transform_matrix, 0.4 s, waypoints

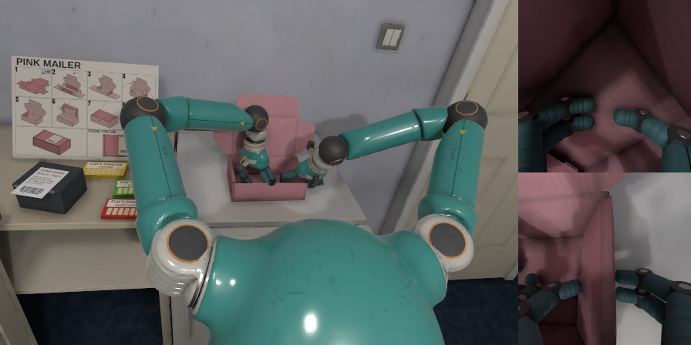R 520 -96 24, 56 11 -82, 7 -99 -9, 36, tips 0 -34 132, 12 18 131, -12 18 131. L 529 33 0, 4 -10 -99, 69 72 -5, 19, tips 0 18 127, 12 -18 128, -12 -19 130. Base. Camera -311 214 627, 81 -18 -55, -15 -98 11
right matrix: 0.829 0.070 0.555 0.520 0.010 -0.994 0.110 -0.096 0.559 -0.086 -0.825 0.024; gripper: 0.036; thumb: 0.000 -0.034 0.132; index: 0.012 0.018 0.131; middle: -0.012 0.018 0.131
left matrix: -0.721 0.692 0.036 0.529 0.687 0.720 -0.098 0.033 -0.094 -0.046 -0.994 0.000; gripper: 0.019; thumb: 0.000 0.018 0.127; index: 0.012 -0.018 0.128; middle: -0.012 -0.019 0.130
base: 0.000 0.000 0.000

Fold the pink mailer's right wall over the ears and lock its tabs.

right matrix: 0.829 0.071 0.555 0.521 0.012 -0.994 0.110 -0.094 0.559 -0.085 -0.825 0.024; gripper: 0.008; thumb: 0.000 -0.018 0.126; index: 0.012 0.009 0.125; middle: -0.012 0.005 0.124
left matrix: -0.719 0.695 0.030 0.529 0.690 0.718 -0.098 0.034 -0.090 -0.050 -0.995 -0.006; gripper: 0.021; thumb: 0.000 0.020 0.129; index: 0.012 -0.019 0.130; middle: -0.012 -0.018 0.130
base: 0.000 -0.001 0.000
